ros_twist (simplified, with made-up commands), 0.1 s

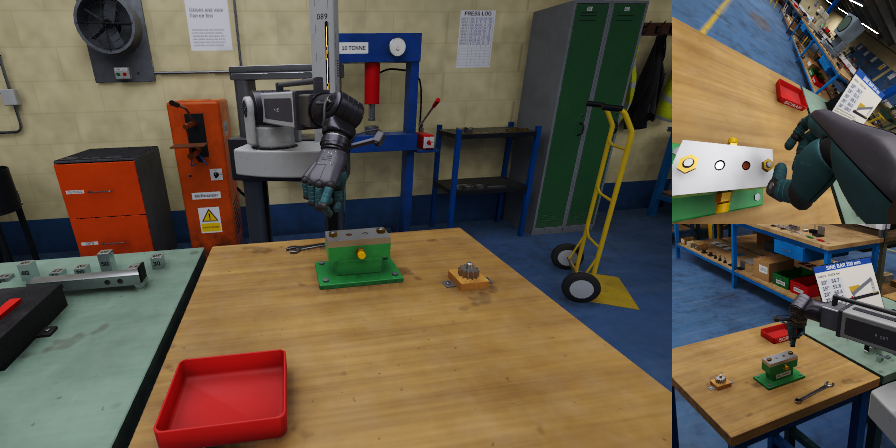R 592 292 141, 0 -1 -100, 97 -24 0, 7, tips 18 29 104, 18 66 105, 7 36 87, -9 31 79, -18 32 70. Base. Camera 1295 414 394, -92 -15 -36, -15 99 -2

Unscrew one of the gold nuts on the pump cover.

twist: {linear: {x: -0.003, y: 0.001, z: -0.026}, angular: {x: 0.00, y: 0.00, z: 0.00}}
gripper: {position: 0.008}
thumb: {thumb_x: 0.000, thumb_y: 0.000, thumb_z: 0.000}
index: {index_x: 0.000, index_y: 0.000, index_z: 0.000}
middle: {middle_x: 0.000, middle_y: 0.000, middle_z: 0.000}
ring: {ring_x: 0.000, ring_y: 0.000, ring_z: 0.000}
little: {little_x: 0.000, little_y: 0.000, little_z: 0.000}
cmd_vel: {linear: {x: 0.000, y: 0.000}, angular: {z: 0.00}}
